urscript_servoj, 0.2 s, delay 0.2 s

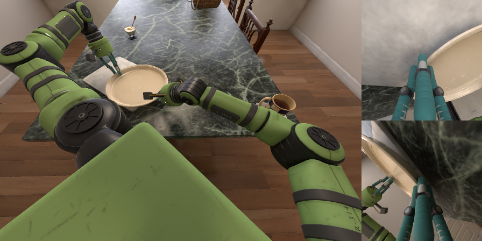R joints 78 -20 -92 83 -113 42 -76, 296 367 51, -4 76 -65, 4 -65 -76, 9. L joints 90 100 -86 63 103 -101 32, 259 642 54, 5 -28 -96, 92 -37 15, 18. Torso joints 520. Camera 99 47 453, 37 36 -86, 69 -72 0
servoj([1.3619, -0.3414, -1.5989, 1.4517, -1.9664, 0.7398, -1.3191]) # right
rq_move(233) # right
servoj([1.5720, 1.7511, -1.5087, 1.1026, 1.8011, -1.7570, 0.5500]) # left
rq_move(211) # left
set_torso([0.520])

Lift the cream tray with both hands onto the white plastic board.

servoj([1.3339, -0.3456, -1.6262, 1.4320, -1.9820, 0.7156, -1.3285]) # right
rq_move(255) # right
servoj([1.5517, 1.7617, -1.5574, 1.1321, 1.8244, -1.6912, 0.5373]) # left
rq_move(255) # left
